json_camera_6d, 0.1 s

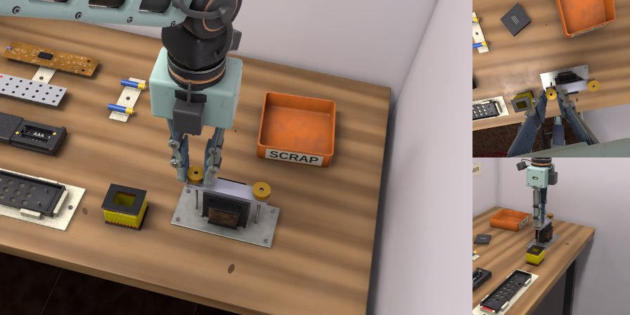R -54 15 772, -6 62 78, 98 17 -6, 23. Camera 727, 6 -61 -79
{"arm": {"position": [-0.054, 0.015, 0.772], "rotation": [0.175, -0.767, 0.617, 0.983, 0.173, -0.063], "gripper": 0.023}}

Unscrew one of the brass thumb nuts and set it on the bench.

{"arm": {"position": [-0.053, 0.015, 0.772], "rotation": [-0.307, -0.757, 0.576, 0.950, -0.211, 0.230], "gripper": 0.018}}
